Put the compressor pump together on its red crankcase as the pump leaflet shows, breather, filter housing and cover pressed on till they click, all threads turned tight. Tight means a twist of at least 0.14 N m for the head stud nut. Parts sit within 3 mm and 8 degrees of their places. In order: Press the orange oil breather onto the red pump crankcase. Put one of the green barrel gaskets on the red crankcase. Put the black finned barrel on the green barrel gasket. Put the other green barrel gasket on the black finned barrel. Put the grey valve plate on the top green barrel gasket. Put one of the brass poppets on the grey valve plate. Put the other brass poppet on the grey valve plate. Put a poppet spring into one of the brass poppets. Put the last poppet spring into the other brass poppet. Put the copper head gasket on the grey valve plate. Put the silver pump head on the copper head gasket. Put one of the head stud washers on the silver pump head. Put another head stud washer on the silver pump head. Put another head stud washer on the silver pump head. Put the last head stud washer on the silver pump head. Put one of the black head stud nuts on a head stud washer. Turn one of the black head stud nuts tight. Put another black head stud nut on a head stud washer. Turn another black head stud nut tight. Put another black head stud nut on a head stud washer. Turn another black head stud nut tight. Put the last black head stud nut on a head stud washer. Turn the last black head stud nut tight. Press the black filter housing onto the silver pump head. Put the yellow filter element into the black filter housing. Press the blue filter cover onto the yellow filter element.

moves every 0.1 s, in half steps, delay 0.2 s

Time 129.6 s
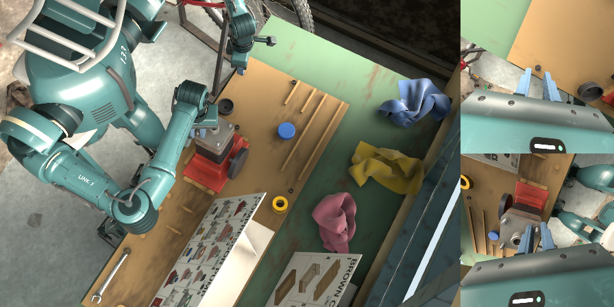C566 R478869427500600503400500501025e449818357 L508914503500600500473499404025e481831567

R500496500 L499524502
R500478500 L500514500
R500458500500500500533 L500504500501500498475
R505452497 L500500500
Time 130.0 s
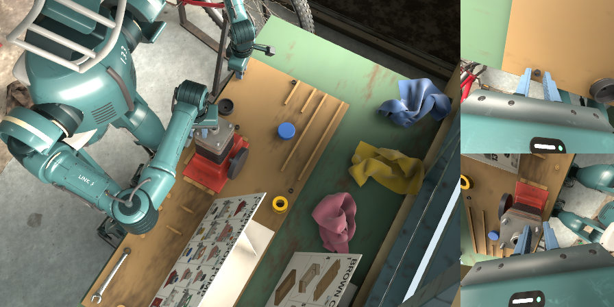C566 R478868427500600503400500501025e449817357 L508919503500600500462500407025e483831565

R514460490
R539472474
R567478460
R594494447496492499500
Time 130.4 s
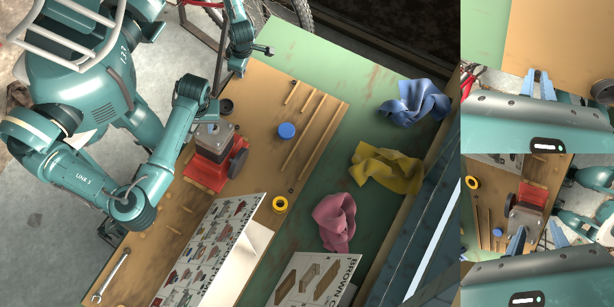C566 R481859425500600503400500501057e448813357 L508919503501600500462500407013e483831565

R606514441491484495500
R612538440487476494500
R609554446485472493500
R603572450483468493500
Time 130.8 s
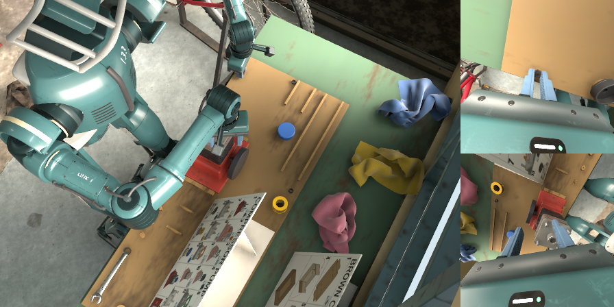C566 R502861413502600498400501491058e450815360 L508919503501600500462500407013e483831565

R596584454481466492500
R584598459481466494500
R572606462481468494500
R559610466483472495500
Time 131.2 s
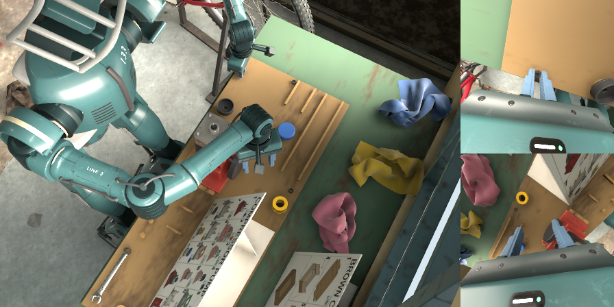C566 R522878404507599488405502468058e456823369 L508919503500600500462500407012e483831566

R547608470485476495500
R530592478490482497500
R517566484494488498500
R509536492
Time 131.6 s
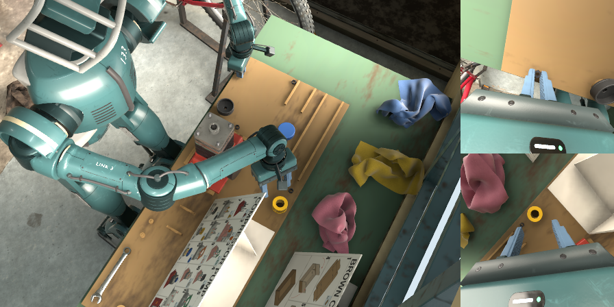C566 R532899397511597479412500453058e459834376 L508919503500600500462500407012e483831566

hold
hold
hold
L502474499
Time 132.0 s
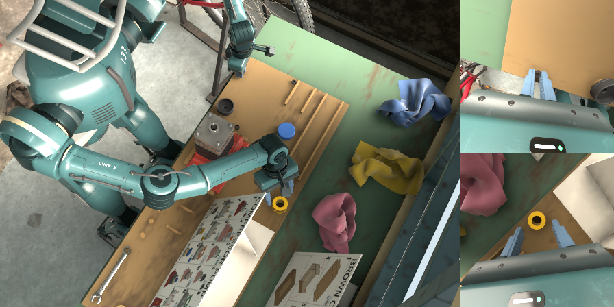C566 R533904396512597479413500451058e459836377 L508919503500600500462500407012e483831566

L506444494
L518414476498500499500
L531400455
R500502500 L541400433497500497500
